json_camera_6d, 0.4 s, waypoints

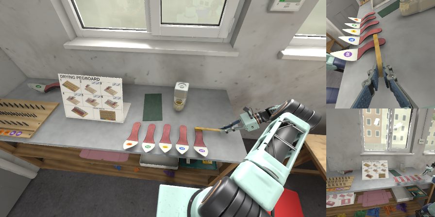R 375 137 837, -81 41 41, 10 -60 79, 13. Base. Head 6 49. Camera 757, 0 -66 -75
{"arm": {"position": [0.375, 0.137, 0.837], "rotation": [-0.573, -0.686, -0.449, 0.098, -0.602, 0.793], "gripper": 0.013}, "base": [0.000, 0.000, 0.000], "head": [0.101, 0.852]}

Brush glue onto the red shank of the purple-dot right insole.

{"arm": {"position": [0.387, 0.138, 0.836], "rotation": [-0.571, -0.687, -0.450, 0.100, -0.602, 0.792], "gripper": 0.009}, "base": [0.000, 0.000, 0.000], "head": [0.098, 0.850]}
